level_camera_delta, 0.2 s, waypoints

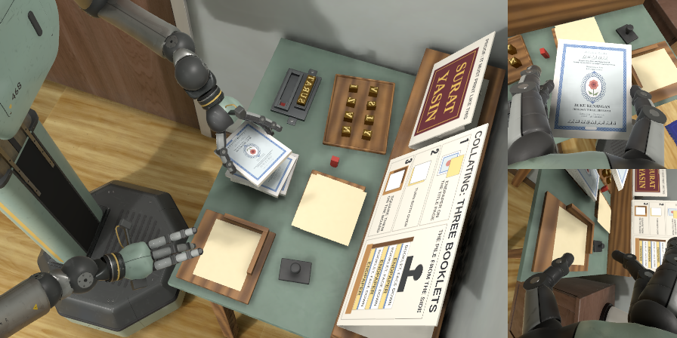R -209 1274 427, 81 46 36, 52 -85 -6, 58, tips 0 -38 145, 23 102 129, 0 38 147, -23 103 129. L -54 1265 682, 54 70 -46, -68 4 -73, 115, tips 0 68 145, 23 -81 144, 0 -64 147, -23 -81 144. Base. Camera 1413, -3 90 44, 100 4 0

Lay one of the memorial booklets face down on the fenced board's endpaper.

R506487507518497506523t500487500i500501500m500512500r500500500 L492483489506535482486t500477504i500499500m500535502r500499500 B501500500
